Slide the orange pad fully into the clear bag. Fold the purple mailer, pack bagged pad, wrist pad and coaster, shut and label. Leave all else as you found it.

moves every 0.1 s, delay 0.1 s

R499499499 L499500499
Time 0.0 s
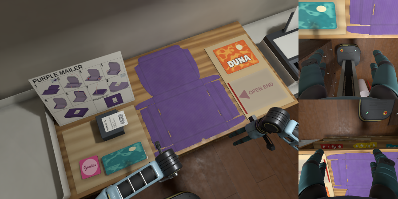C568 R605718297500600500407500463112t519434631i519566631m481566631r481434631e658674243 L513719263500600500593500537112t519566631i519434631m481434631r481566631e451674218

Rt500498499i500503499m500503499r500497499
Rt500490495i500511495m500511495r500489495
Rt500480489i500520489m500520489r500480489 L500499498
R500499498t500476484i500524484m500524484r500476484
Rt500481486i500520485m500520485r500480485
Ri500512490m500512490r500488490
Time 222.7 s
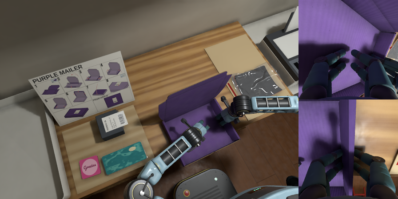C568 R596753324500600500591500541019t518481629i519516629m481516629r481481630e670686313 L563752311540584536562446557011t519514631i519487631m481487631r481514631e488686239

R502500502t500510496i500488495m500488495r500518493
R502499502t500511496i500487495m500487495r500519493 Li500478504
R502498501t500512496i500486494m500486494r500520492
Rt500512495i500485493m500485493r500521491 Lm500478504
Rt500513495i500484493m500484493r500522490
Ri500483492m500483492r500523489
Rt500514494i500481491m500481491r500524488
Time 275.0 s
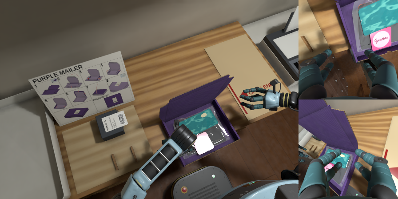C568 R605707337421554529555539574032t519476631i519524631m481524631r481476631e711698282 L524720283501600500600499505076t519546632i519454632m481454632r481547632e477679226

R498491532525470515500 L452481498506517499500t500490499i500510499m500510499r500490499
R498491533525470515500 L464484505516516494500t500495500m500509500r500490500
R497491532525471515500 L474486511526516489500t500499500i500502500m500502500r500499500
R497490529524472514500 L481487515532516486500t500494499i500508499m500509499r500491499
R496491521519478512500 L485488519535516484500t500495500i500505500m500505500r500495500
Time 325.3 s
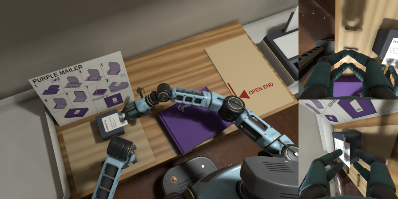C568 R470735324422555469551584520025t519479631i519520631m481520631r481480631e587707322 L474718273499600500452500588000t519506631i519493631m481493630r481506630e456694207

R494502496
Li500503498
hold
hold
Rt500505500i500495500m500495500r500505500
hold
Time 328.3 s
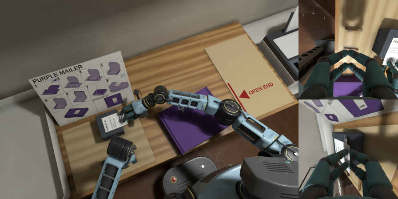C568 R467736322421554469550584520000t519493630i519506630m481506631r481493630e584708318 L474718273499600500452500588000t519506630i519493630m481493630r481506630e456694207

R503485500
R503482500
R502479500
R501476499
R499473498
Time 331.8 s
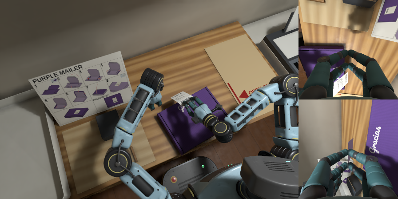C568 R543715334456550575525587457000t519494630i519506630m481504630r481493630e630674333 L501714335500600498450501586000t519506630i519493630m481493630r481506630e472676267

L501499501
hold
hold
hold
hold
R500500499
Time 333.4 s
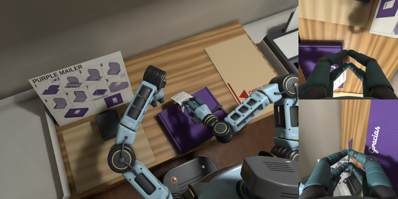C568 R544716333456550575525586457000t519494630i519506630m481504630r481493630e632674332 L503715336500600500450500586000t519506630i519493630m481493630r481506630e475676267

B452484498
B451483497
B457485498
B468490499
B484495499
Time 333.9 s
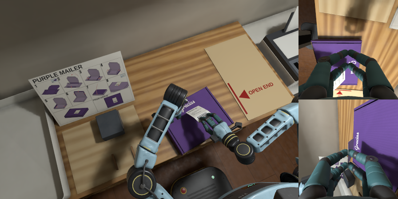C568 R563715313457549575524587457000t519494630i519506630m481504630r481493630e649674313 L522713317500600501451499587000t519506630i519493630m481493630r481506630e492676249

hold
hold
hold
hold
hold
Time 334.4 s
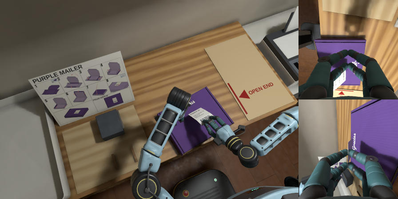C568 R564716311457550575525587456000t519494630i519506630m481504630r481493630e652674309 L523715315500600500451500587000t519506630i519493630m481493630r481506630e495676246

hold
hold
R497512505
R494523510 L503501501
R491532514 L516508509
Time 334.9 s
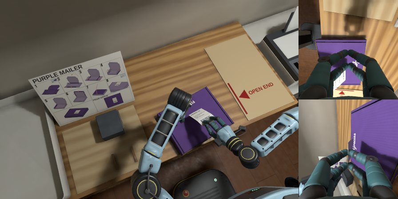C568 R564716311457550575525587457000t519494630i519506630m481504630r481493630e651675309 L524714315500600500451500587000t519506630i519493630m481493630r481506630e495676246

R491533514 L530516519
R493530511 L541524527
R497525506i500490496r500515492 L547527531
R499521502 L549528532
R501517499e496506501 L548528530
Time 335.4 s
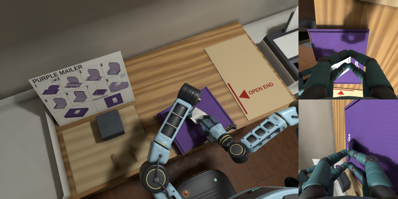C568 R561729316457550575525587457000t519494630i519506630m481504630r481493630e648682312 L535721323500600500451500587000t519506630i519493630m481493630r481506630e503678254

R502516497499499499500 L540529525
R502515496498499499500 L530529518501499500500
R502515495497500499500 L518527510i500503499
R502514495497500499500 L509523503
R502509495 L503515500
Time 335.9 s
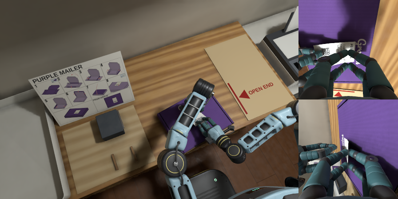C568 R562737316457551574526586455000t519494630i519506630m481504630r481493630e647684312 L551733333500600499450501587000t519506630i519493630m481493630r481506630e518684264

R501504497
R501501498500500499500
R500500499i500489495
hold
hold
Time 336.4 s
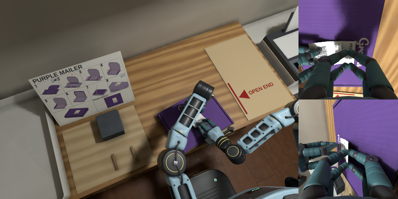C568 R562739315458553573527585454000t519494630i519506630m481504630r481493630e647686312 L552737333500600500450500587000t519506630i519493631m481493630r481506630e518686264

L500506498
L500513498
L500517498
L500516499
L500512499
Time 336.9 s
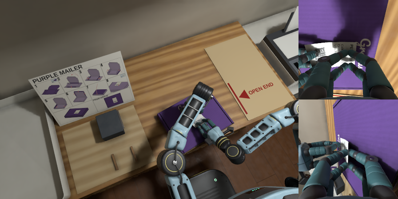C568 R562739315458553573527585454000t519494630i519506630m481504630r481493630e647686312 L552740333500600500450500587000t519506630i519493631m481493630r481506630e517687264

L500508499
Lt500495497i500509496m500508496r500492496
Lt500487493i500520489m500520489r500481489
Lt500480489i500529481m500529481r500471481
hold
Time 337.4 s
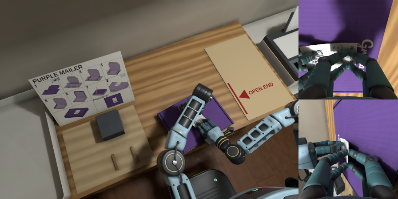C568 R562739315458553574527585454000t519494630i519506630m481505630r481493630e646686312 L552743333500600500450500587000t519505630i519494630m481494630r481505629e517688265

Lm500528482
Li500529482
L500501499
L501495497t500481490
Rt500504498i500494498m500493497r500508496 L505491491m500529482r500472482
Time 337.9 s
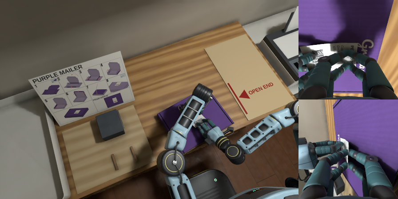C568 R562739315458553573527585454000t519494630i519506630m481505630r481493630e646686312 L552743332500600500450500587000t519504629i519494630m481495629r481505629e517689264

Rt500499500i500501500m500501500r500499500 L510489482i500529481
Rt500498500i500502500m500502500r500498500 L512493477i500530481
Rt500496500i500504500m500504500r500496500 L510500481t500481489
Rt500491500i500509500m500511500r500491500 L506507488
Ri500509500m500512500 L503511494
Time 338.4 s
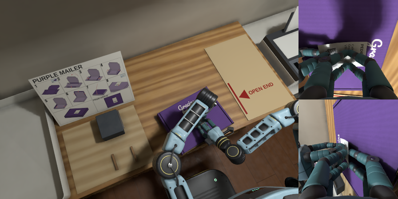C568 R562739314458553573527585454001t519491630i519509631m481508630r481492630e647686312 L555741326500600501450499587000t519504630i519494631m481495630r481505630e513686262

Rt500490501m500512500r500489502 L502512496i500530480r500471481
Rt500489502m500509500r500488503 Lt500483490i500526483m500524484r500474484
Rt500488503r500487503 Lt500490494i500517490m500515490r500483490
Rt500487504r500485504 Lt500496498i500507496m500505496r500493496
Rt500486504r500484504 Lt500499499i500502498m500500498r500498498
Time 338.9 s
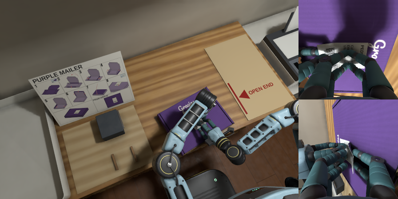C568 R562740314458553573527585454011t519489628i519517631m481519631r481490628e646686312 L555743326501600499450502586000t519505630i519495631m481495630r481506630e513688262

Rt500484504m500503500r500483504 Lt500491496i500513493m500512493r500487493
Rt500484505m500503501r500482505 Lt500484491i500524485m500522486r500475485
Rt500483504m500502501r500481505 Lt500480488i500528480m500527481r500470480
R499497502t500483504r500481505 Li500528481m500526482r500470481
R501497498t500483503r500480504
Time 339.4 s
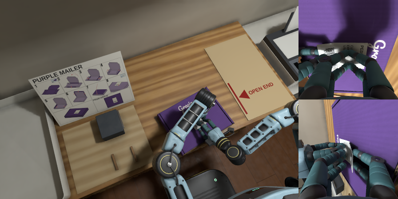C568 R562740314458554573527584453015t519486630i519517631m481518631r481487630e646686312 L555743326501600498449502586000t519505630i519495630m481497629r481507630e513688263

R504496493r500480504 Lt500480489
R506496489t500484503r500481503
R508497487m500502501r500483503 Li500529481m500527482r500470481
R508497485t499489502r500486502 Lt500480489
R509498484t499494501r500490501 Lm500527481
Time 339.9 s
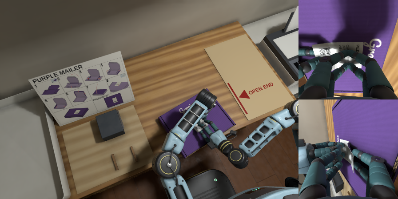C568 R565739310458553574526585454026t519474633i519517631m481520632r481476633e646686312 L556743325501600499450502587000t519505630i519495630m481496630r481506630e513688262

R509499482t500499500m500498499r500495500e496498499 Lt500481490i500528482m500526483r500472483
R510499482t500506500r500502500e495497498 Lt500484492i500525485m500523486r500475486
R507500488t501511498m500497498r500511498 Lt500483491i500526484m500524485r500474485
Rt500510498m500498499r500513498 Lt500482490i500527483m500525483r500473483
Rt500507498 Lt500481489i500528482m500526482r500472482
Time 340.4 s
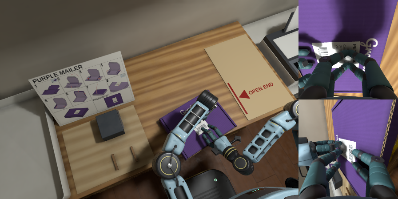C568 R568739304458553573527585454023t518478632i519517631m481518631r481475633e645685312 L556743325500600500450500587000t519504630i519494631m481496631r481505630e513687262

Rr500506499 Li500529481m500527481r500471481
Lt500480488i500530480m500528480r500471480
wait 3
R498500500
Lt500483490i500526483m500524483r500474483
Lt500490494i500517490m500515490r500483490
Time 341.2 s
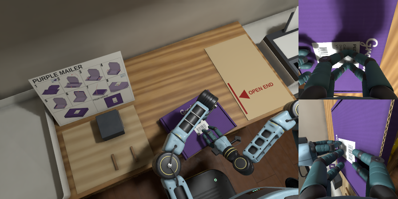C568 R568739304458553573527585454018t518483631i519517631m481517631r481483631e645685312 L556743325500600500450500586000t519504630i519494631m481496630r481505630e513687262

Lt500496498i500507496m500506496r500493496
Lt500500499i500503499m500501499r500498499
Lt500492496i500514493m500513493r500488493
Lt500484491i500525485m500524485r500477485
R504496498498499499500 L499502500t500480489i500529481m500529481r500472481
R512488494494498496500 L499498500500499500500
R523480498488498493500 L501494496500498500500
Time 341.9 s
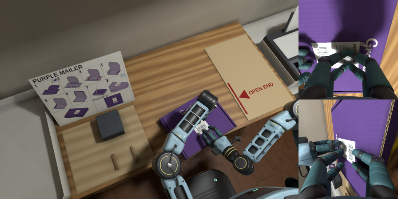C568 R569739304458554572528584453018t518483631i519517631m481517631r481483631e645685312 L556743325500600500450500586000t519504629i519494630m481495629r481505629e513687262

R536475507483498489500 L505491489i500529481
R546472518479499487500 L510491482500498500500m500528482r500472482
R552471526477499486500 L513495478t500481489i500530481
R552472532477500487500t500496500i500504500m500504500r500496500 L511501482
R551474538479500488500 L506507489
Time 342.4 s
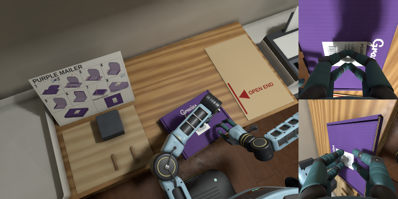C568 R586729309468578554541563434018t518483631i519517631m481517631r481483631e670681309 L559740320500600500448500585000t519504629i519494630m481495630r481505630e510686261

R549477543481500489500t500493500i500507500m500507500r500493500 L502510495t500484491i500526483m500525484r500475484
R548479547483500489500e535504481 L500509498t500490495i500517490m500516491r500484491
R547481547484500490500t500493500i500507500m500507500r500493500 L500503498t500497499i500507497m500506497r500494497
R545481546485500490500 L500495498t499500500i500502499m500501499r500499499
R536485537488500492500 L504491493t500496498i500508497m500507497r500493497
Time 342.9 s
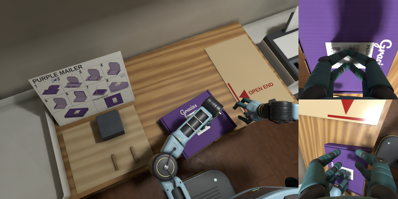C568 R607720327481593531549536421036t518474631i519526631m481526631r481474631e691683300 L560743318500600500447500585000t519505630i519494630m481494630r481505630e510687261

R521491522492500495500 L509490484t500487493i500520489m500519489r500481489
R509496508 L512494477t500480488i500529480m500529481r500471481
L512498477i500529480
L509503483t500481489
L506508490i500529481
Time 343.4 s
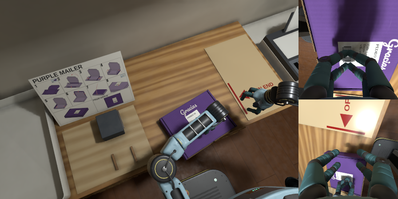C568 R614717334486597521551526418040t518472631i519528631m481528631r481472631e692684299 L564741311500600500447500585000t519504629i519494630m481495630r481505630e508685259

L502510495
L500508498t500487493i500521487m500521488r500480488
L499505499t500493497i500512494m500511494r500489494
Lt500499500i500502499m500502499r500499499
Lt500499500m500501499
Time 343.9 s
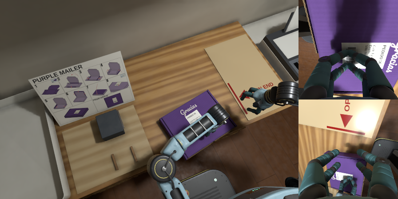C568 R614717334486597522551526418040t518472631i519528631m481528631r481472631e692684299 L565743310500600500447500585000t519505630i519494630m481494630r481505630e508686259

Lt500492496i500513493m500513493r500488493
Lt500484491i500524485m500524485r500477485
Lt500481489i500529481m500528482r500472482
Lm500528482
hold
Li500529481
R499499499 Lt500481489
Lm500528482r500472482
Li500530481m500529482
Lt500481490
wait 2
L497495498
L493488496t500481489
